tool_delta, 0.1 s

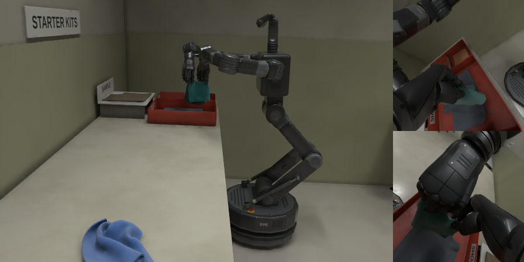R -22 354 2225, 0 100 0, 1 0 -100, 4, tips 17 31 126, 25 49 125, 4 50 127, -12 47 122, -27 49 110. L 69 355 2221, 0 100 0, 1 0 -100, 1, tips 15 -33 125, 25 -49 125, 3 -49 126, -13 -47 122, -27 -49 109. Base. Camera 602, 1 29 96, 100 -4 0

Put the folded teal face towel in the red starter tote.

R500499500500500500496t501528490i494487495m500491495r500501500l500500500 L500499500500500500499t503473490i495513494m501508496r500500500l500500500 B496459499
